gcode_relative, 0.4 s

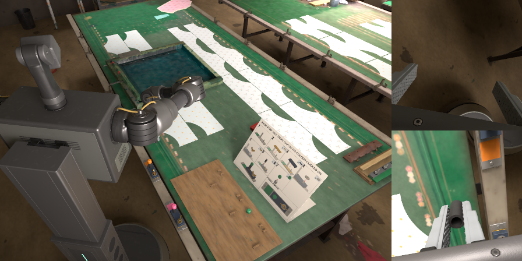R 439 -161 879, 0 0 -100, -60 80 0, 18. L 429 427 894, 50 -18 -85, 0 -98 20, 110. Base. Camera -552 -537 1960, 71 11 -70, 15 -99 -1

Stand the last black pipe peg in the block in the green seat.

T1 G91 G1 X53.7 Y87.8 Z-0.3 A0.2 B0.1 C1.7 S0.0
